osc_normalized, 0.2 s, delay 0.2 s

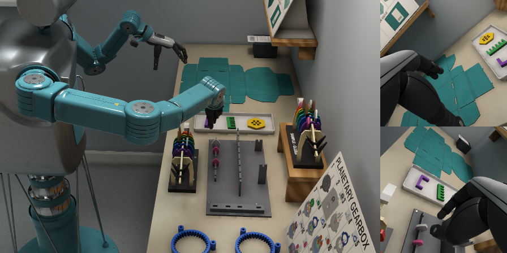R 586 -51 134, -3 9 -100, 45 89 6, 5, tips 15 32 124, 16 61 125, 7 43 74. L 471 308 187, 21 0 -98, -98 0 -21, 96, tips 15 12 123, 21 -106 124, 4 -106 125. Base. Camera 360 -1424 1013, 9 84 -54, 99 -11 0

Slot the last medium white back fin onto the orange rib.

[0.050, 0.071, -0.188, 0.002, -0.003, 0.028, 0.88, 0.000, 0.000, 0.000, 0.000, 0.000, 0.000, 0.000, 0.000, 0.000, 0.000, 0.000, 0.000, 0.000, 0.000, 0.000, -1.00, 0.000, 0.000, 0.000, 0.000, 0.000, 0.000, 0.000, 0.000, 0.000, 0.000, 0.000, 0.000]
